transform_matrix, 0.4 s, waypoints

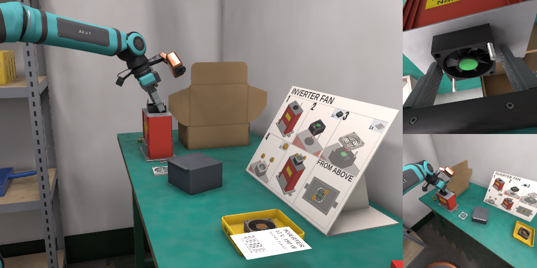R 708 -5 176, 35 -20 -91, 49 87 0, 76. Camera -136 -1016 411, 70 67 -25, 69 -72 0
matrix: -0.795 0.494 0.352 0.708 0.452 0.869 -0.200 -0.005 -0.405 0.001 -0.914 0.176; gripper: 0.076

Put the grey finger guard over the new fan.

matrix: -0.803 0.483 0.349 0.694 0.441 0.875 -0.197 -0.005 -0.401 -0.004 -0.916 0.216
